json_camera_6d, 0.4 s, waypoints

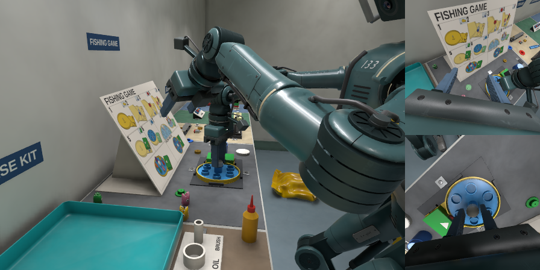R 50 81 829, -1 95 30, -50 25 -83, 35. L -58 -62 634, -46 46 76, 80 -16 58, 66. Base. Camera 374, 1 -95 -30
{"right": {"position": [0.050, 0.081, 0.829], "rotation": [0.864, 0.158, -0.477, -0.503, 0.252, -0.827], "gripper": 0.035}, "left": {"position": [-0.058, -0.062, 0.634], "rotation": [-0.391, -0.872, 0.295, 0.798, -0.161, 0.581], "gripper": 0.066}, "base": [0.000, 0.000, 0.000]}

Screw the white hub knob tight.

{"right": {"position": [0.050, 0.082, 0.829], "rotation": [0.991, 0.047, -0.122, -0.131, 0.284, -0.950], "gripper": 0.035}, "left": {"position": [-0.057, -0.062, 0.634], "rotation": [-0.391, -0.872, 0.295, 0.798, -0.161, 0.581], "gripper": 0.066}, "base": [0.000, 0.000, 0.000]}
